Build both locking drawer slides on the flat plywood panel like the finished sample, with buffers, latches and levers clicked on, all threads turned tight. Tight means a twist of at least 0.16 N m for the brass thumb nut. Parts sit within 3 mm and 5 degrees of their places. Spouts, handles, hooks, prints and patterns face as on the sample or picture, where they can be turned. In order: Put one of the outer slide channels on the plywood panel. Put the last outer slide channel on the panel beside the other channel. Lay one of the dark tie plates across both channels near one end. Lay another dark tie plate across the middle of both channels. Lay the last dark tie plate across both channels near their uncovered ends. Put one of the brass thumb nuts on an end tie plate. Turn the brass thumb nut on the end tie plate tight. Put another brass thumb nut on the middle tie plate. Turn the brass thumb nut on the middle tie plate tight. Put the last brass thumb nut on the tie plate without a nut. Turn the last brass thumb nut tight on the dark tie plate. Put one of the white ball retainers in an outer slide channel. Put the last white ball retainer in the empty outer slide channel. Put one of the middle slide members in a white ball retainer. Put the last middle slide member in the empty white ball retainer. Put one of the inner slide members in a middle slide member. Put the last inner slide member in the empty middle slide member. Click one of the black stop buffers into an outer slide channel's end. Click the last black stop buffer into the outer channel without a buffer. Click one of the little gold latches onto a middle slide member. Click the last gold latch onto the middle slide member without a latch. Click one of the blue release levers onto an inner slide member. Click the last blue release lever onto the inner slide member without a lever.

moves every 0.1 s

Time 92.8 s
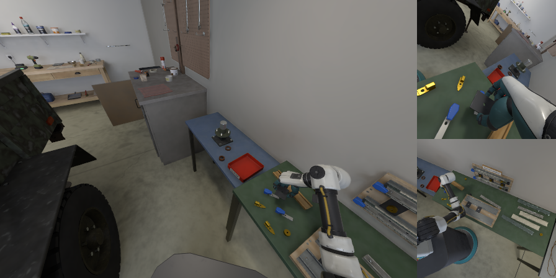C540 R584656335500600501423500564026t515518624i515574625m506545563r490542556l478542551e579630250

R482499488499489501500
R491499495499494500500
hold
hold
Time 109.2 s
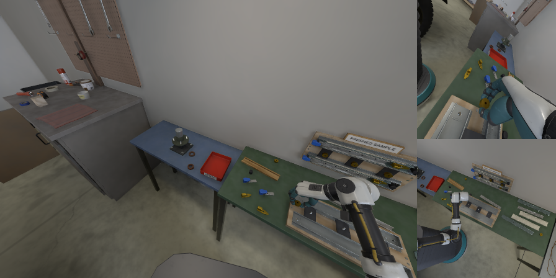C540 R599656321500600500419500559016t515532624i524563625m506562625r490542556l478542551e595623235

R548498488500493500500
R541498490500494500500
R529498493500496499500
R517498495500498499500
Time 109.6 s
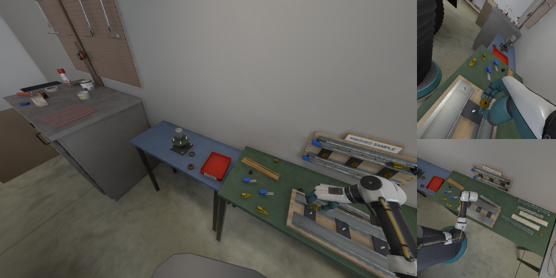C540 R614656318500600500415500553016t515532624i524563625m506562625r490543556l478542551e604615236

R507498497
hold
hold
hold
R498505500500499500500
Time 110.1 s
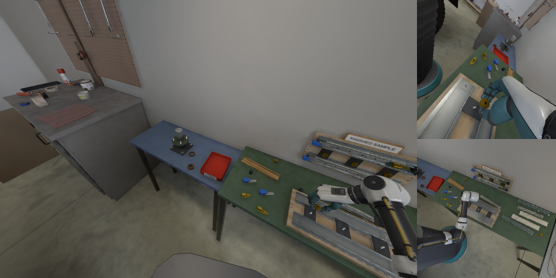C540 R615656318500600500415500553016t515532624i524563625m506562625r490543556l478542551e605614236

R499511500
R499516500
R499516500
R498513500
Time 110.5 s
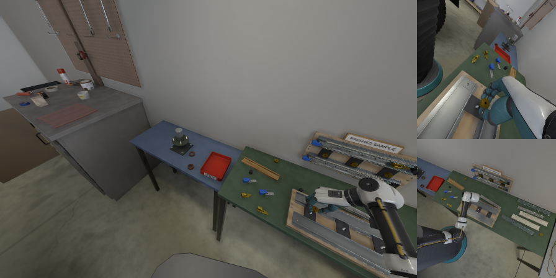C540 R615662318500600500415500552016t515532624i524563625m506562625r490543556l478542551e602616237

R499508499
hold
R499500500
hold
